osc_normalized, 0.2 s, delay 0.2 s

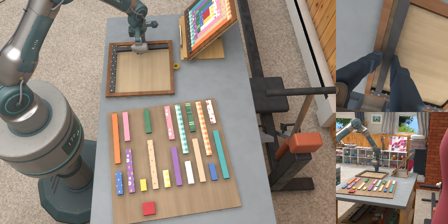R 365 464 30, 0 5 -100, 23 -97 -5, 25. Base. Camera 693 -458 1163, -12 47 -88, 98 18 -4

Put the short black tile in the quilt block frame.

[-0.003, 0.011, 0.003, 0.000, 0.000, 0.000, 0.44, 0.000, 0.000, 0.000]
